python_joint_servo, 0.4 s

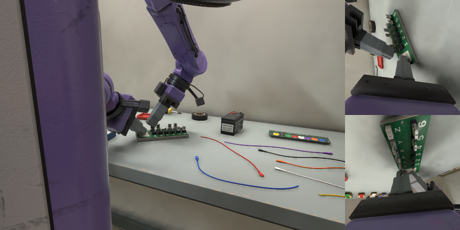R joints 110 0 -36 73 -137 93 8, 557 -328 42, 4 57 -82, -100 7 0, 3. L joints 72 -16 81 56 -126 -40 146, 536 -289 26, 49 -59 -64, -41 50 -77, 0. Torso joints 734. Camera -106 -162 236, 92 -32 -25, -33 -95 1
right.servo_j([1.921, 0.006, -0.625, 1.282, -2.393, 1.617, 0.140])
right.gripper.move(0.003)
left.servo_j([1.255, -0.280, 1.405, 0.980, -2.201, -0.703, 2.546])
left.gripper.move(0.000)
torso.move(0.734)

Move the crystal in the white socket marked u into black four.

right.servo_j([1.981, 0.015, -0.649, 1.303, -2.454, 1.676, 0.127])
right.gripper.move(0.000)
left.servo_j([1.236, -0.317, 1.388, 0.903, -2.136, -0.693, 2.479])
torso.move(0.733)
